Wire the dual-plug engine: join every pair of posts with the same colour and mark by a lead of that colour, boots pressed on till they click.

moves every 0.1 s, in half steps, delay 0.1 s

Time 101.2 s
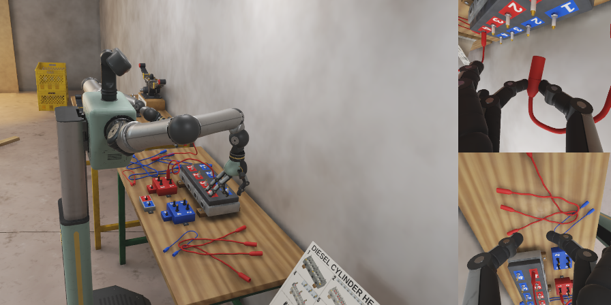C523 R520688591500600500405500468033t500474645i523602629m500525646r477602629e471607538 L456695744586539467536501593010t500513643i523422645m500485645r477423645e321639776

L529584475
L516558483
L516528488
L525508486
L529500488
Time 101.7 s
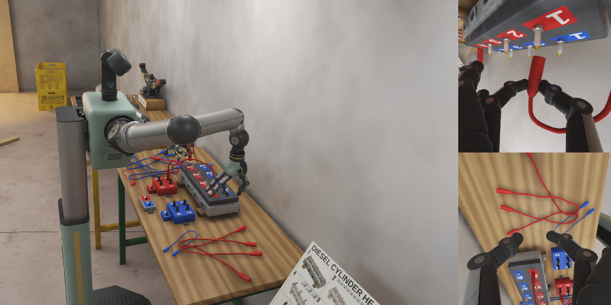C523 R520688591500600500405500468033t500474645i523602629m500525646r477602629e471607538 L464711738586538467535500594010t500513643i523422645m500485645r477423645e337646783

L526498489502500501500
L514498494
L504498497
hold
hold
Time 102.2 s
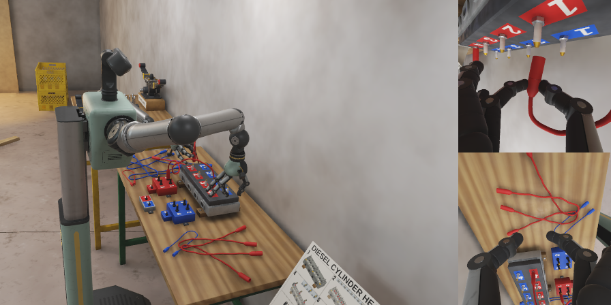C523 R520688591500600500405500468033t500474645i523602629m500525646r477602629e471607538 L469711737586539468535500594010t500513643i523422645m500485645r477423645e343648784

hold
hold
hold
L497500501
hold
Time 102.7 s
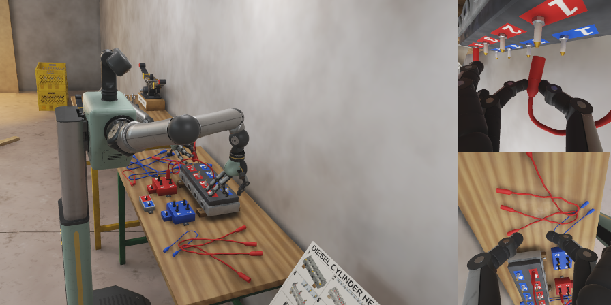C523 R520688591500600500405500468033t500474645i523602629m500525646r477602629e471607538 L469711737586539468535500594010t500513643i523422645m500485645r477423645e343648784

hold
hold
L497502501494500503500
L497504501488500510500
L497502501487500511500
L497504501488500510500
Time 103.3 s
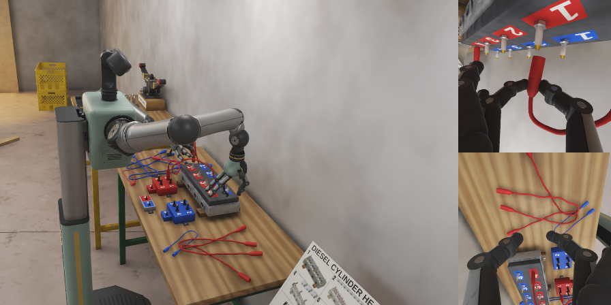C523 R520688591500600500405500468033t500474645i523602629m500525646r477602629e471607538 L468712737585540466535505594010t500513643i523422645m500485645r477423645e343648784

L498508499493500505500
L498512499
L496516498
L496516498500500500500
hold
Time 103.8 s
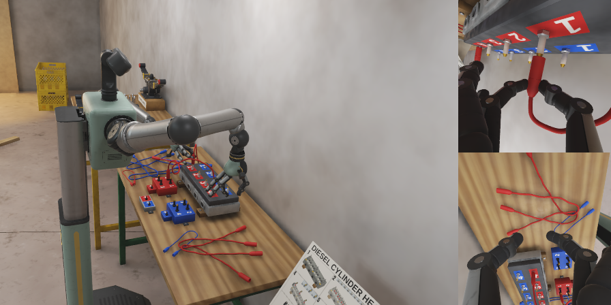C523 R520688591500600500405500468033t500474645i523602629m500525646r477602629e471607538 L468715737583542464535512593010t500513643i523422645m500485645r477423645e344649784

hold
L498498499
hold
hold
L498508499
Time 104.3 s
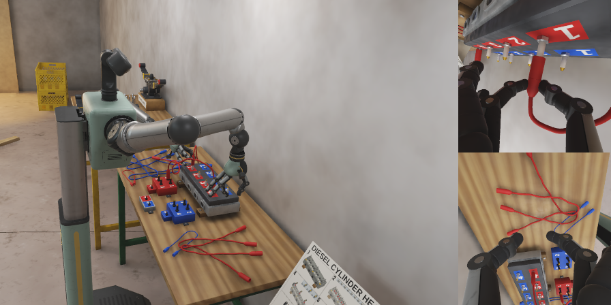C523 R520688591500600500405500468033t500474645i523602629m500525646r477602629e471607538 L468716737583542463535513593010t500513643i523422645m500485645r477423645e345649784

L498520499
L498524499e519504503
L496530500
L498530499
L494536499
